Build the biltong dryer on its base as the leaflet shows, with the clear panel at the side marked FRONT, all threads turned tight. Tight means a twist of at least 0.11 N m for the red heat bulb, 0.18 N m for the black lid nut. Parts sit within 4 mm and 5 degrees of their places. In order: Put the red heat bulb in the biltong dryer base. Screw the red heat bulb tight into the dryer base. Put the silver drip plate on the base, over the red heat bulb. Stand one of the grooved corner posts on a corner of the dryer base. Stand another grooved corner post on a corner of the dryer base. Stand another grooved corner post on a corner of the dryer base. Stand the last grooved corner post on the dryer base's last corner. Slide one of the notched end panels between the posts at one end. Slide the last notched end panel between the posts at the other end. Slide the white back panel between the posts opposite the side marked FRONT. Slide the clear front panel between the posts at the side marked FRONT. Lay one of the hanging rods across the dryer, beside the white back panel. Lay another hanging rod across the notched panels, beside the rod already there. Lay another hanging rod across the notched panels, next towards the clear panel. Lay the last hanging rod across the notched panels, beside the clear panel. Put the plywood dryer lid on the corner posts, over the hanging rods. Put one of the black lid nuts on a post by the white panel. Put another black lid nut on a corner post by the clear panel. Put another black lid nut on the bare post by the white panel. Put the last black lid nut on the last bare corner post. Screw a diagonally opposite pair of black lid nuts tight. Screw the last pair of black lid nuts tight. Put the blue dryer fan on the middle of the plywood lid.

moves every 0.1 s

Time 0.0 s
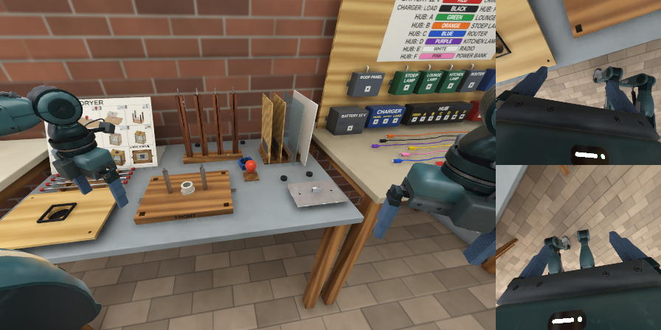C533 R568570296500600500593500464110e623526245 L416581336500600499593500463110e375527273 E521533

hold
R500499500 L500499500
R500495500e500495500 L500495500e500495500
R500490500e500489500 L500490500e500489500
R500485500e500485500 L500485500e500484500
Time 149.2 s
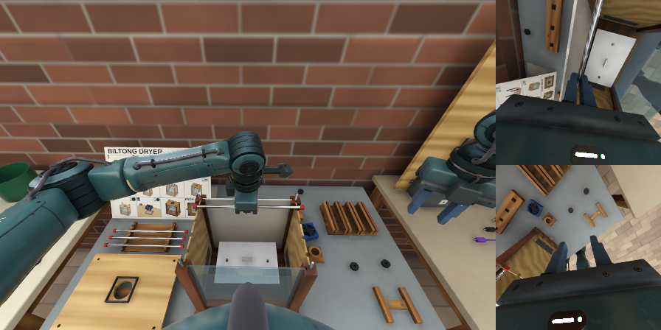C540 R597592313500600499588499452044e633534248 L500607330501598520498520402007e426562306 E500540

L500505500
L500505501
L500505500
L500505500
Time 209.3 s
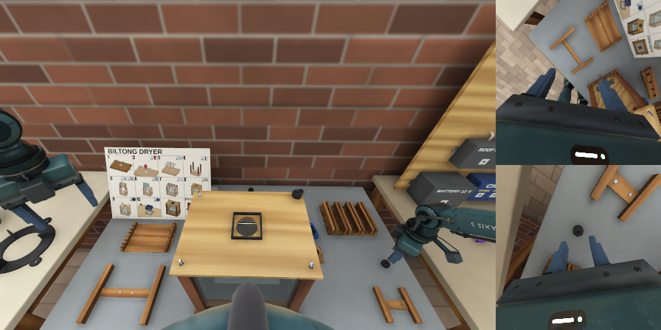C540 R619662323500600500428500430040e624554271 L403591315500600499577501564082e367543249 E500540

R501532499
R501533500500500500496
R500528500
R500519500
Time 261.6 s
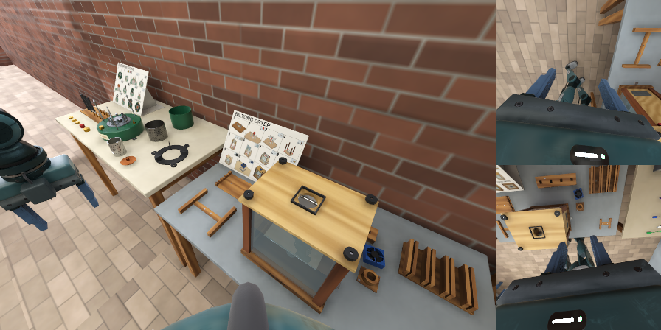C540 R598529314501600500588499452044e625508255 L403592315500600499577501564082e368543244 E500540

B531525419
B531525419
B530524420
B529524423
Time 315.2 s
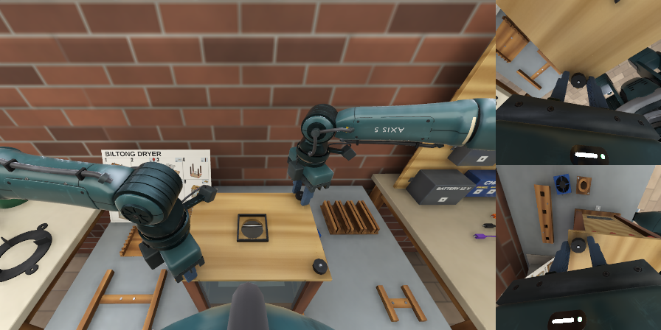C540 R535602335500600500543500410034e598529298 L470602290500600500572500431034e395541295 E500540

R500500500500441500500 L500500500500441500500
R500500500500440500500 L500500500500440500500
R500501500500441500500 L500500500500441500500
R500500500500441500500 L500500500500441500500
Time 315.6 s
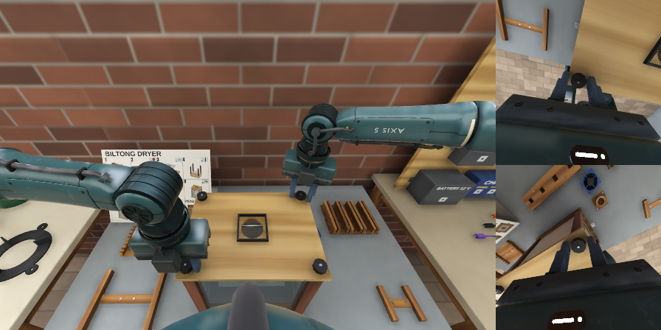C540 R535602335499600499597501477034e599531298 L470601290500600499599500513034e395542295 E500540

R500500500500441499500e500500500 L500500500500440500500e498501499
R500500500501441500500 L500500500500440500500
R500500500500448500483 L500500500500449500482
R501500500500489500500 L500500500500490500500
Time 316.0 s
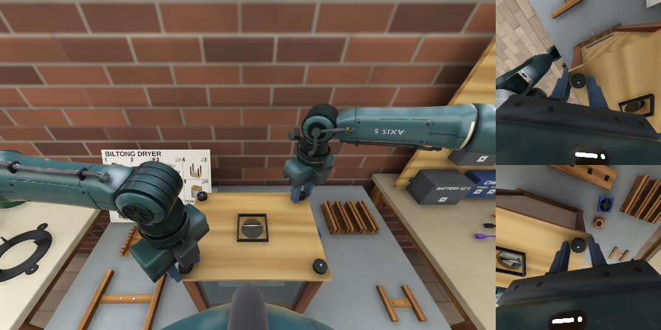C540 R535602335500600499581501558034e599532298 L470602290500600499555501583034e395544294 E500540

R500500500500534500500e499496500 L500500500501534500500
R499500500500554500500 L500500500500554500500
R499500500500557500500 L500500500500558500500e499496500
R500500500500558500500 L500500500500558500500
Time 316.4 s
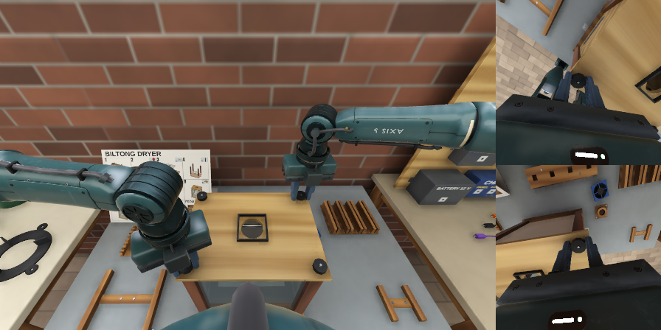C540 R535603335500600500600500496026e599530298 L470602290500600500595500531026e395543294 E500540

R500500500500558500500 L500500500500558500500
R500500500500558500500 L500500500500558500500e499497500
R500500500500558500500e500496499 L500500500500558500500
R500500500500557500500 L500500500500557501500
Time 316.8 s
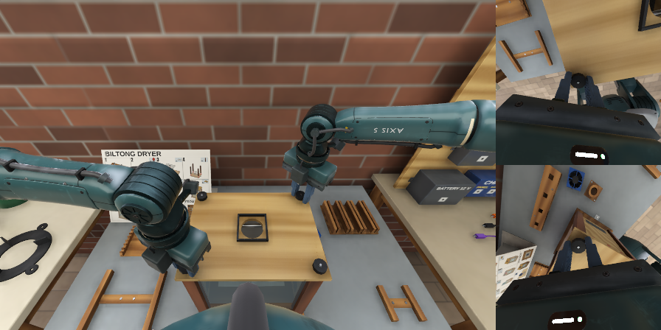C540 R535602335500600500569500428025e598529298 L470602290500600500590499457026e395542294 E500540

R500500500500558500500 L500500500500558501500
R500500500500558501500e499496500 L499500500500558500500e501496500
R500500500500558501500 L499500500500558500500
R500500500500558500500 L499500500500558501500
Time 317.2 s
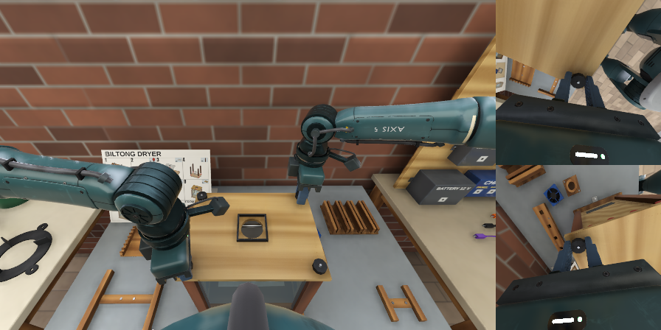C540 R535603335500600500479500402025e598528298 L470602290501600499514499401026e395541294 E500540

R500500500500558500500e498494500 L500500500500558501500
R500500500500557500500 L500500500500557500500
R500500500499558500500 L499500500500558500500e501497500
R500500500499559500500 L500500500500559500500
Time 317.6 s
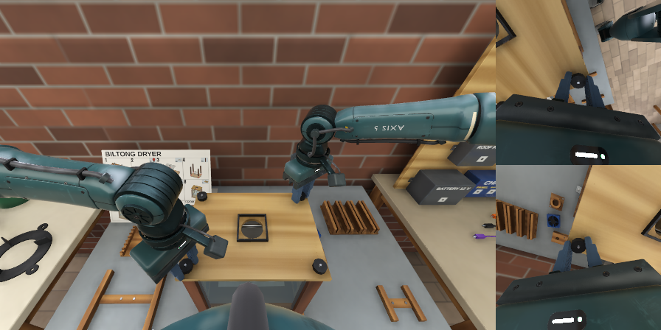C540 R535603335500600500417500445025e597526298 L470602290500600499442500419026e395540295 E500540

R500500500500558500500 L500500500500558500500
R500500500500558500500 L500500500500558500500
R500500500500558500500e498494499 L500500500500558501500e501495501
R500500500500558500500 L500500500500558501500
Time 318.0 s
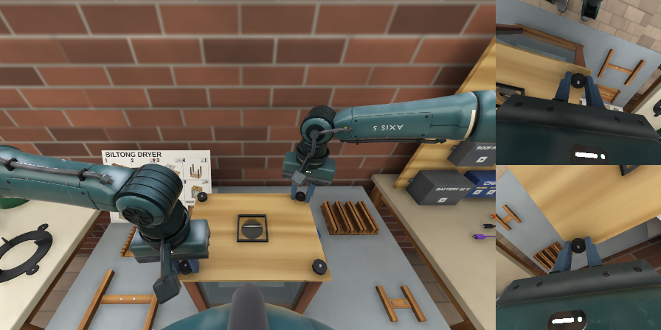C540 R535603335500600500408500539025e596524298 L470602290500600499400500504026e395539295 E500540

R500500500500558501500 L500500500500558500500
R500500500500558501500 L500500501500558500500
R500500500500554500500e496492500 L500500501500554500500e501496500
R500500500500534500500 L500500500500534500500
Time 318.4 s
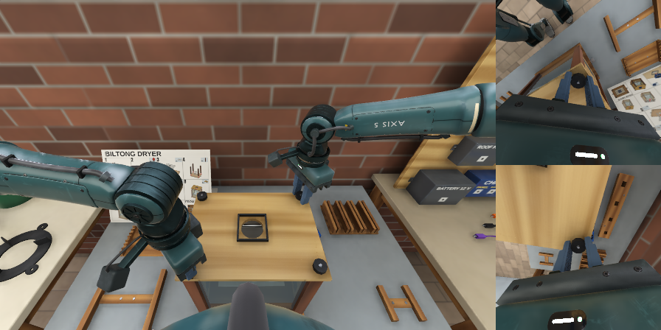C540 R535603335500600500468500595025e595521298 L470602290500600499437501578026e395538295 E500540

R500500500500512500500
L500500500500502500500
hold
hold
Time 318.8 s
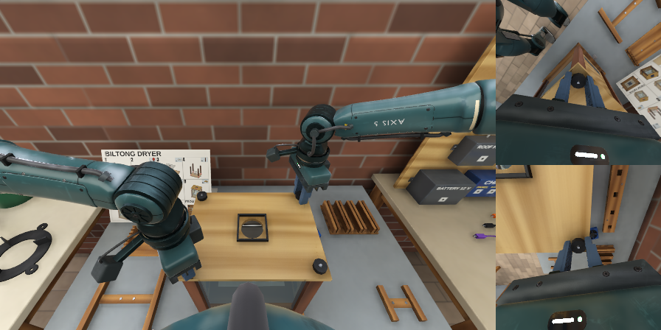C540 R535603334500600500479500598025e595521297 L470602290500600499446501584026e395538295 E500540

R500500500500476500510 L500500500500475501510
R500500500500451500509 L500500500500451501508
R500500500500442500500 L500500500501442500500
R500500500500441500500 L500500500501441500500e500500500
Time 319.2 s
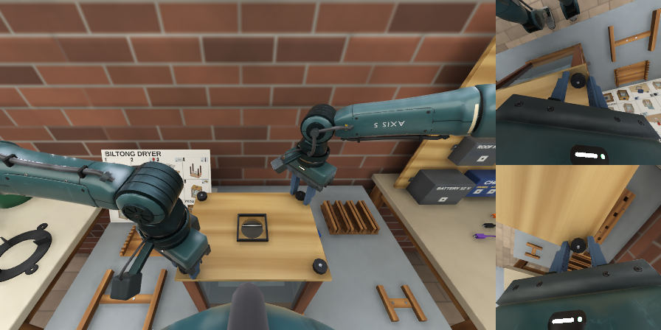C540 R535603334500600500429500570034e596523298 L470602290500600500409500541034e396539295 E500540

R500500501500441500500 L500500500500441500500
R501500500500441500500 L500500500500441500500
R501500500500442500500e502503499 L500500500500442500500
R500500500501441500500 L500500500500442500500e501499500
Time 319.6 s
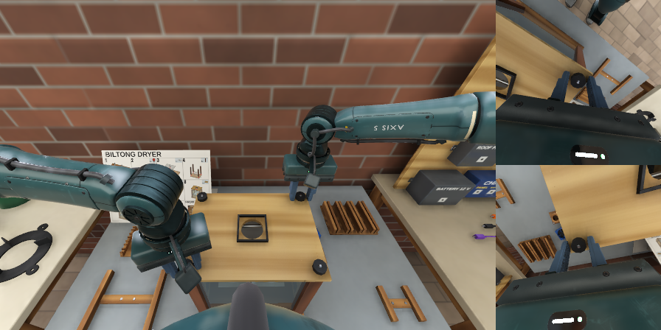C540 R535603335500600499401500489034e597525298 L470602290500600499411500455034e395540295 E500540

R499500500501442500500 L500500500500442500500
R500500500500442500500 L500500500500441500500
R500500500500442500500 L500500500500441500500
R500500500500441500500 L500500501500442500500
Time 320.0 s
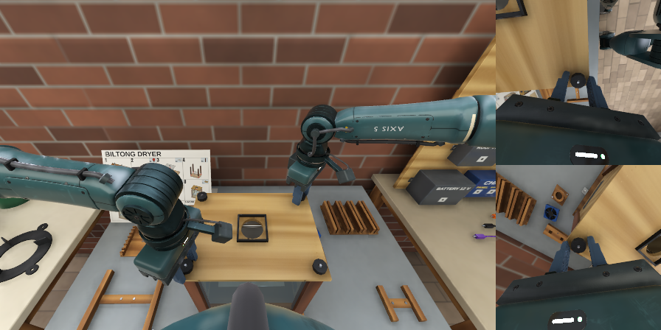C540 R535603335500600500445499417034e598528298 L470602290500600499478499402034e395541295 E500540

R500500500500442500500e500502500 L500500500500442500500e500500500
R501500500500442500500 L500500500500441500500
R500500500500442500500 L500500500500442500500
R500500500500441500500 L500500500500442500500
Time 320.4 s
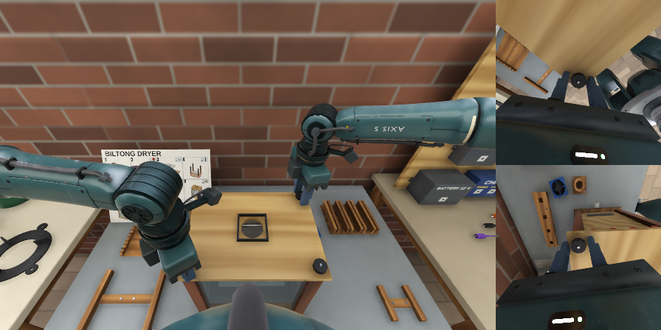C540 R535602334500600499529499404034e598529298 L470601290500600499561500421034e395541295 E500540

R500500500501442500500e500500500 L500500500500442500500
R500500500501442500500 L500500500500442500500
R500500500500442500500 L500500500500442500500e500501500
R500500500500442500500 L500500500500442500500
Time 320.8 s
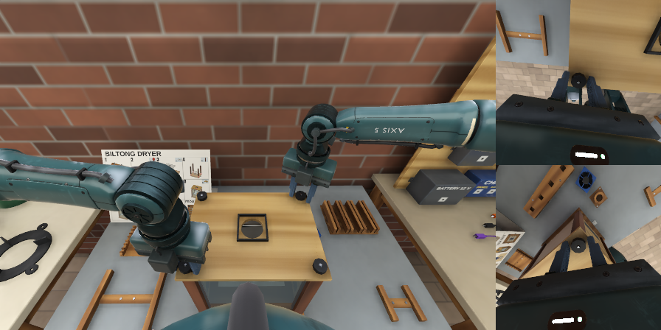C540 R535602335500600500593500462034e599530298 L470602290500600499600500497034e395542295 E500540

R500500500500442500500 L500500500500442500500
R500500500500442499500 L500501500500442500500e500501500
R500500500500442499500 L500500500500442500500
R500500500500449500483e500500500 L500500500500450500483
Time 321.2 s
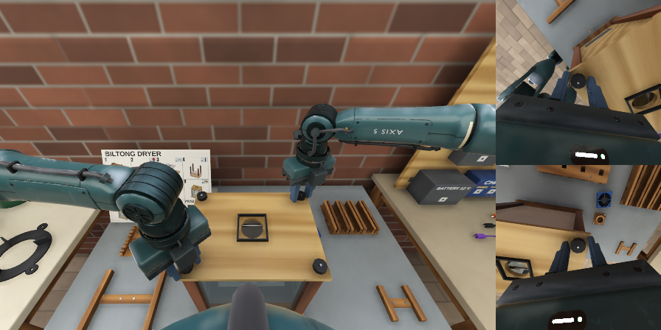C540 R535602335500600499588500548034e599532298 L470602290500600499566501575034e395543295 E500540

R500500500500490500500 L500500500500491500500
R500500500500534500500 L500500500500534500500
R500500500500555500500 L500500500500554500500
R500500500500558500500e499496500 L500500500500557500500e500496500
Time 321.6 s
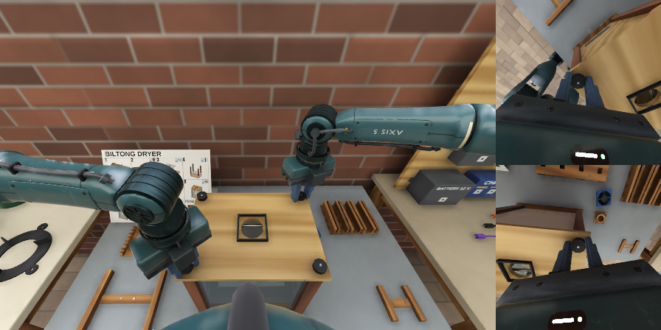C540 R535603334500600499598500522026e599532298 L470602290500600499584501555025e395544294 E500540

R500500500500558500500 L500500499500558500500
R500500501500559500500 L500500499500559500500
R500500501500558500500 L499500499500558500500
R500500500500558500500e499495500 L499500500500558500500e500496501
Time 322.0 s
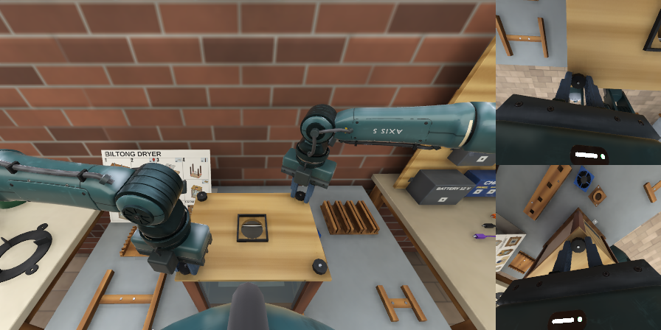C540 R535603335500600499579500439026e598531298 L470602290500600500596500471025e395543294 E500540

R501500500500558500500 L499500500500558501500
R500500500500558500500 L499500500500558501500
R500500500500559500500 L499500500500559501500
R500500500500558500500e498494500 L499500500500559501500e500495500
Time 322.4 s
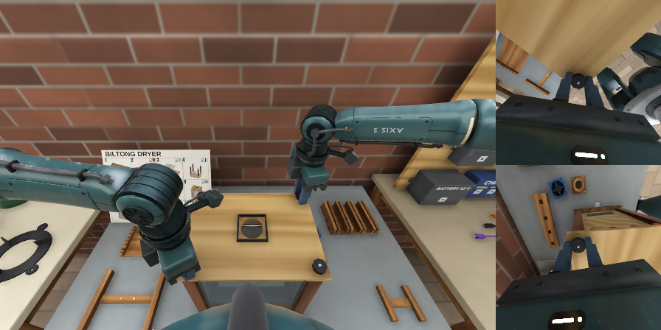C540 R535603335500600500515500401026e598529298 L470602290500600499549499413025e395542295 E500540

R500500500500558500500 L499500500500558500500
R500500499500558500500 L499500501500557500500
R500500499500557500500 L499500501500557500500
R500500500500557500500e498494500 L499500501500557500500e501496500
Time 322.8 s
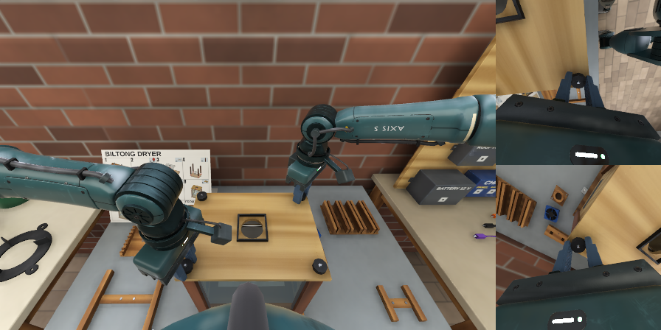C540 R535603335500600500434500425026e598527298 L470602290500600499464499407025e395541295 E500540

R500500500500558500500 L499500500500558500500
R500500500500558500500 L499500500500558500500
R499500500500558500500 L500500500501558500500
R499500500500559500500e498495500 L500500501501559500500e501496500
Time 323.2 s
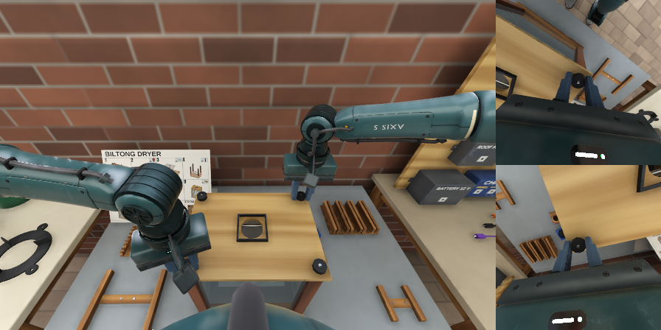C540 R535603335500600500401500513026e597525298 L470602290500600499403500478025e395540295 E500540

R500500500500558500500 L500500501500558500500
R500500500500558501500e498493499 L500500501500558500500
R500500500500559501500 L500500501500559500500
R499500500500554500500 L500500501501554500500
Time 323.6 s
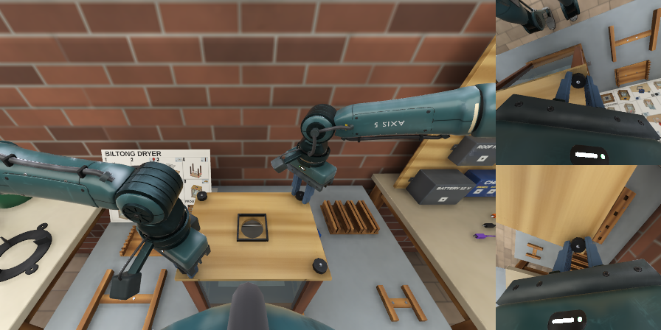C540 R535602335500600500439500579026e596522298 L470602290500600499414501552025e396538295 E500540

R499500500500533500500 L500500501501534500500
R499500500500512500500 L500500500500513500490
hold
hold
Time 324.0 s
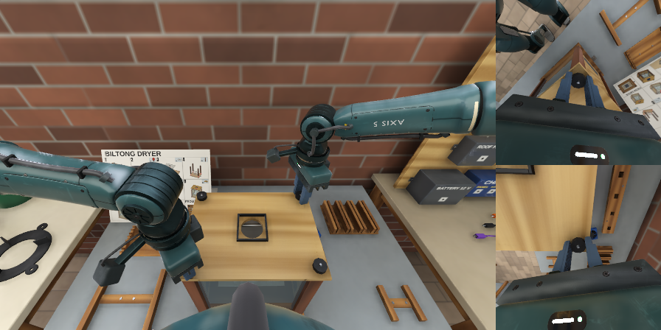C540 R535602335500600500475501597026e595521298 L470602290500600499441500581024e396538295 E500540

hold
hold
R500500500500509501500
R500500500500518501500
R499500500500521500500 L499500501500501500500
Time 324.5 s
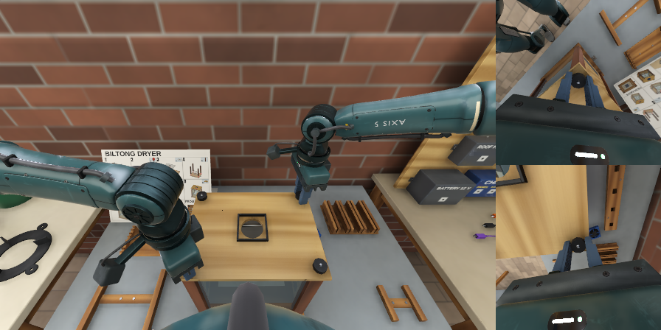C540 R535602335500600500487500599026e596521297 L470602290500600499442500581024e396538295 E500540

R499500500500520500500
R499500500500513500500
hold
hold
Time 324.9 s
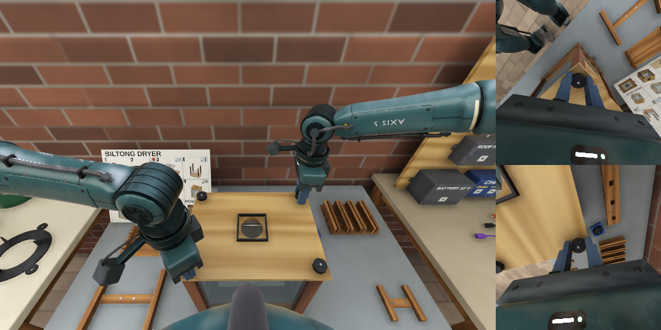C540 R535602335500600500505500600026e595521298 L470602290500600499442500581024e396538295 E500540

R500500500500501500512 L499500500500501500514
hold
hold
hold
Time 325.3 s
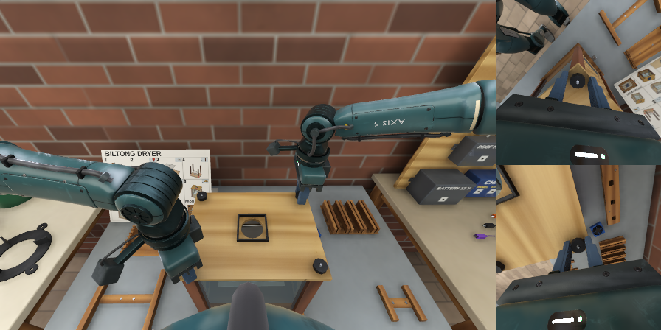C540 R535602334500600500506500600026e595521297 L470602290500600499442500582038e395538295 E500540

hold
R500500500500500500500
hold
hold
R500487500 L500487500e499488499
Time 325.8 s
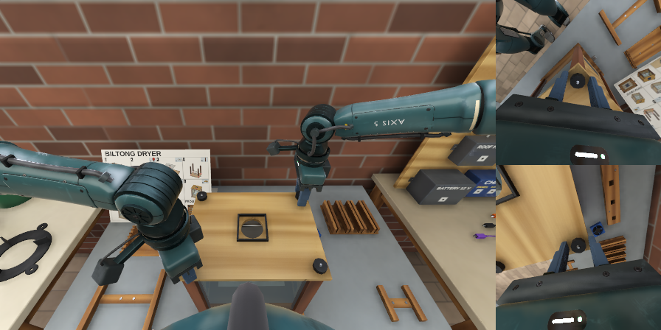C540 R535602334500600500506500600038e595521297 L470602290500600499442500582038e395538295 E500540

R500475500500499500500 L500475500500498500500
R502473501500496500500 L497472501500494500500
R503478502500491500538 L494476502500488500506
R506488505500483500500e504495496 L490485504500479500500
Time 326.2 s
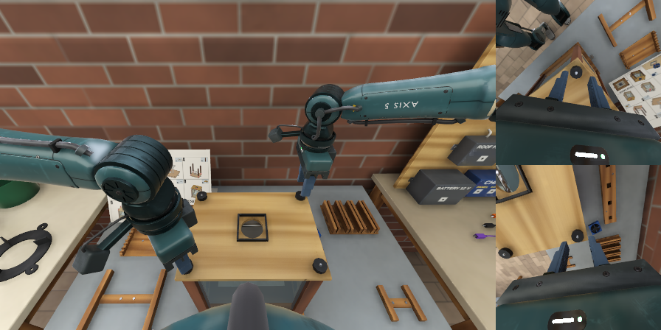C540 R535593335500600500501500600038e597517295 L469592291500600499437500578038e394531293 E500540

R509496507500476500500 L486494505500472500500
R512500509500470500500 L484499505500468500500
R513501509500467500500 L484501505500467500500
R513502509500467500500 L484501506500467500500
